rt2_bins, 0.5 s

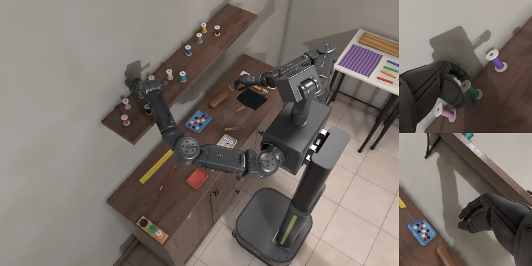R 452 -196 580, 47 17 -87, 82 30 50, 4, tips 12 31 105, 20 47 105, 5 48 105, -9 34 56, -18 33 50. L 715 222 790, 27 -6 -96, -94 20 -27, 40, tips 13 -13 104, 20 -65 105, 6 -66 105, -9 -34 55, -18 -32 50. Base. Camera -154 796 1903, 38 -41 -83, -80 -60 -7

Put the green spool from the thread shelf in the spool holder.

0 128 128 128 128 128 128 241 128 128 128 128 128 128 128 128 128 128 128 128 128 128 128 128 128 128 128 128 128 226 128 117 128 128 139 128 128 140 128 128 128 128 128 128 128 128 128 128
